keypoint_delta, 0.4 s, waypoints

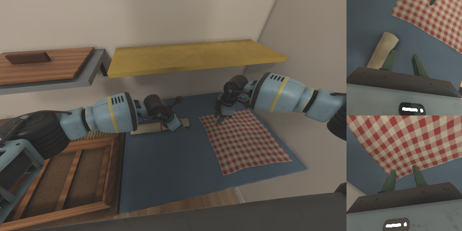R 234 476 425, -5 100 7, -4 7 -100, 44. L 41 471 371, 52 82 23, 42 0 -91, 44. Base. Head -6 47. Camera 549, 0 73 68, 100 0 0

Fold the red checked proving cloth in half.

R614502497555497497575492497 L580502502501498478521497485 B500500500
